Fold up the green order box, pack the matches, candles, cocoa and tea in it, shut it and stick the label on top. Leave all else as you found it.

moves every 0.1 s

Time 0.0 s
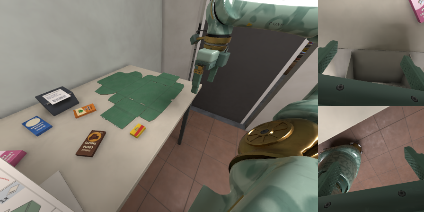C541 R543548343500600500572501569110e608502311 L365535244500600500571500570110e390509183 E456541

hold
R501497499e499488494 L501496499
R501490498e497467484 L501489498e503490499
R501481497501500501500e494452479 L502480498501500501500e506481499
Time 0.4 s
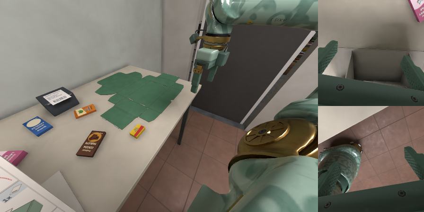C541 R542547343500600500572501569110e606498309 L365534244500600500571500570110e389509184 E456541

R501475498e493449480 L502474498e508475500
R501471499e491450482 L502470499e510470502
R500474500e492459489 L501475500e509473503
R500479500e495468494 L500479500e507477502
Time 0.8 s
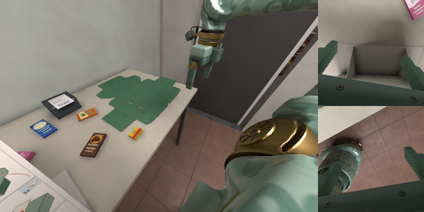C540 R538546347499600500572501569110e599487306 L361532248500600501571500570110e389508188 E456541

R500481500e496471496 L500481500e507479502
R500479500e496470496 L500480500e507477503
R500479500500500500500e495470497 L500480500500500500500e508477503
R499481500e495471498 L499481500e507478504
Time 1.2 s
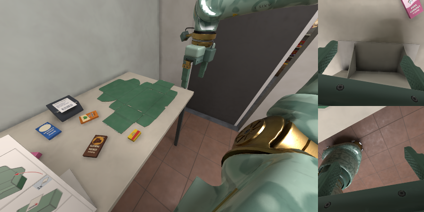C541 R535547351499600500572500569110e593484308 L357533252500600500571500570110e389507193 E456541

R498485501e495473500 L499486501e506481504
R499493501499500500500e496483501 L499495501499500500500e503489503
L500500501
R500501500500500500500 L499502501500500500500
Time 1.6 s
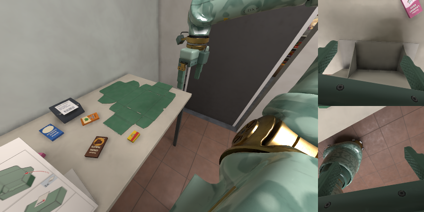C541 R532549353499600499572501569110e589481310 L355537254500600499571501570110e389507196 E456541

hold
L501497498
hold
B500497501
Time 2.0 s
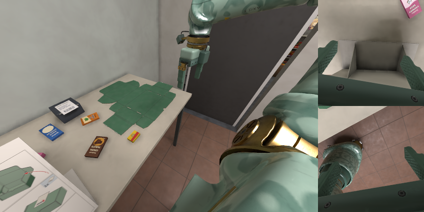C540 R533549353499600500572501569110e590481310 L355536254500600500571500570110e389507196 E456541

B502491502
B503483504
B504476505
B506468507
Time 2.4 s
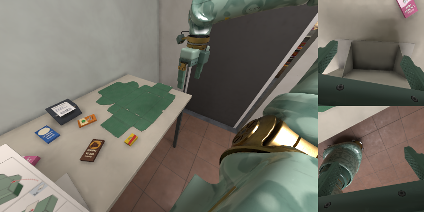C540 R533549353499600500572501569110e589481308 L355536254500600500571500570110e388507195 E456541

B507461509
B508455511
B509450512
B511444513
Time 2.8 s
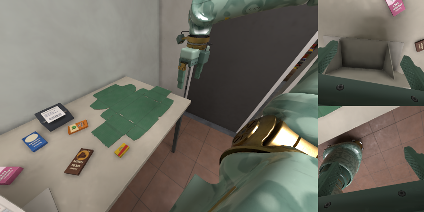C540 R533549353499600500572501569110e589481307 L355536254500600500571500570110e387507195 E456541

B512440513
B512436514
B512433515
B513431516
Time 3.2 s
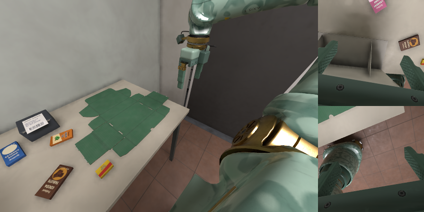C541 R533549353499600500572501569110e588481306 L355536254500600500571500570110e386507194 E456541

B514430516
B514429516
B513430516
B513431516
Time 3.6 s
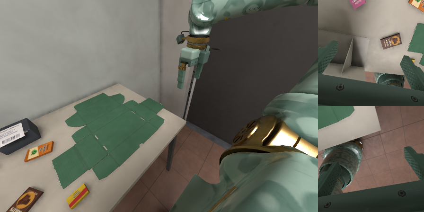C541 R533549353499600500572501569110e588481306 L355536254500600500571500570110e386507194 E456541

B513433516
B512436515
B511440514
B510444513
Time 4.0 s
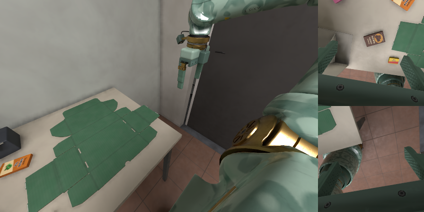C541 R532549353499600499572501569110e588481307 L355536254500600500571500570110e387507194 E456541

B509450511
B509455510
B507462508
B506468507
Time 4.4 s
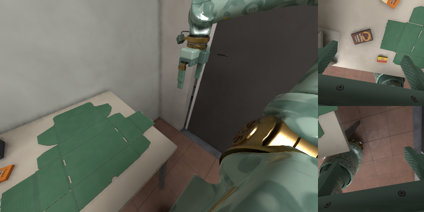C541 R533549353499600499572501569110e589481308 L355536254500600500571500570110e388507195 E456541

B504476506
B503483504
B502491502
hold
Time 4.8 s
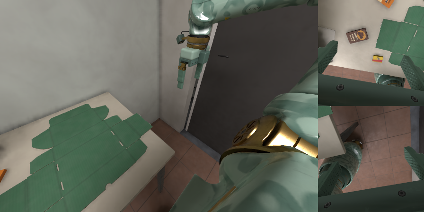C541 R532549353499600499572501569110e590481309 L355536254500600500571500570110e389507196 E456541

hold
hold
hold
hold
